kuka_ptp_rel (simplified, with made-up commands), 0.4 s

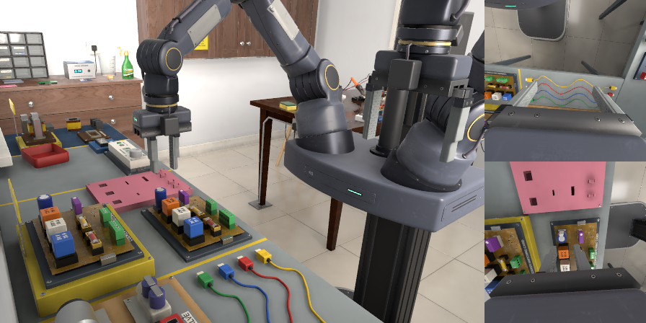R joints -9 42 -4 84 -21 57 -71, 538 -173 125, 1 0 -100, -100 1 -1, 34. L joints -22 2 -17 109 -21 72 11, 361 255 265, 0 0 -100, 0 100 0, 110. Torso joints 516. Base. Camera 855 522 414, -57 -75 -35, -80 60 3

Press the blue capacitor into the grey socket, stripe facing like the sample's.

R: PTP_REL {A1 -2.96, A2 -4.75, A3 0.63, A4 2.41, A5 0.15, A6 3.15, A7 2.37}
R: GRIP(87.8)
L: PTP_REL {A1 0.02, A2 0.12, A3 -0.02, A4 -0.09, A5 0.03, A6 -0.01, A7 -0.04}
